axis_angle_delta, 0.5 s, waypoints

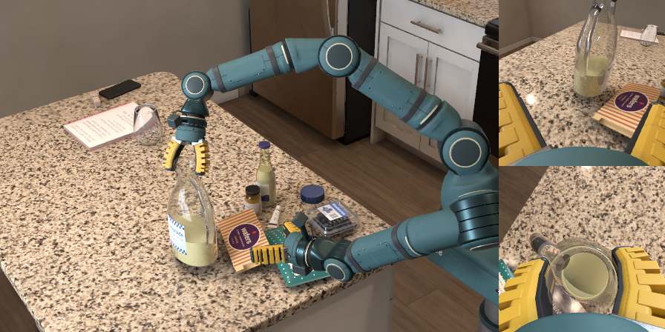R 621 -525 276, 45 35 -82, 62 -79 0, 54. L 566 -267 192, 34 -93 -14, -94 -34 -7, 87. Camera 1343 892 1241, -46 -72 -52, -83 56 -4

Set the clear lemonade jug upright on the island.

right position: -6.1 -15.5 0.3; rotation: 0.00 0.00 -1.00 33.9; gripper: 4.4
left position: -0.1 0.0 0.0
